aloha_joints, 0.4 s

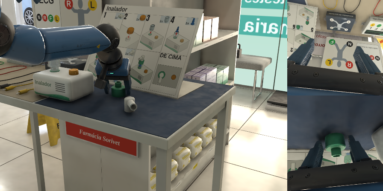R joints 19 1 87 20 -59 -37, 546 -305 23, 56 12 -82, -21 98 0, 60. L joints -17 20 113 0 -98 0, 601 54 295, 55 -17 -82, 29 96 0, 94. Torso joints 805. Camera -388 -746 349, 89 34 -32, 35 -94 0
[-0.299, 0.351, 1.968, 0.003, -1.707, 0.002, 1.00, 0.327, 0.020, 1.516, 0.348, -1.027, -0.647, 0.64, 0.805]

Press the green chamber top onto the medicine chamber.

[-0.299, 0.351, 1.968, 0.002, -1.708, 0.002, 1.00, 0.327, 0.020, 1.521, 0.347, -1.031, -0.645, 0.41, 0.805]
